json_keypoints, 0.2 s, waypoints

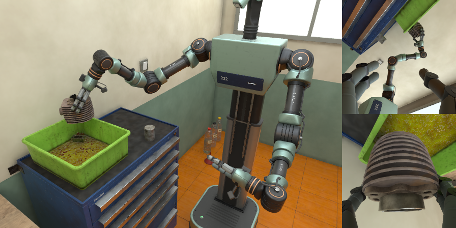R 629 -586 1202, 40 -42 -81, 70 71 -1, 111, tips 0 -62 146, 12 67 148, -12 66 147. L 532 60 1081, -17 -98 10, 69 -4 73, 74, tips 0 46 146, 12 -45 146, -12 -45 147. Camera 1225 307 1651, -75 -48 -46, -54 84 1
{"right": {"points": [580.8, -536.2, 1299.3, 583.1, -632.7, 1202.4, 675.6, -539.6, 1200.7], "thumb": [0.0, -61.8, 146.3], "index": [11.5, 67.4, 147.5], "middle": [-11.5, 65.7, 146.8]}, "left": {"points": [552.1, 177.8, 1069.0, 563.8, 58.2, 1115.4, 499.5, 62.2, 1047.4], "thumb": [0.0, 46.0, 145.8], "index": [11.5, -44.7, 146.5], "middle": [-11.5, -45.0, 146.7]}}

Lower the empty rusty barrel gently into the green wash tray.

{"right": {"points": [609.9, -535.8, 1301.3, 626.2, -627.0, 1205.4, 702.2, -538.9, 1205.2], "thumb": [0.0, -7.2, 139.8], "index": [11.5, 22.4, 150.5], "middle": [-11.5, 17.6, 145.8]}, "left": {"points": [550.8, 179.3, 1069.5, 562.5, 59.8, 1116.3, 498.1, 63.7, 1047.9], "thumb": [0.0, 46.5, 145.7], "index": [11.5, -45.1, 146.3], "middle": [-11.5, -45.5, 146.7]}}
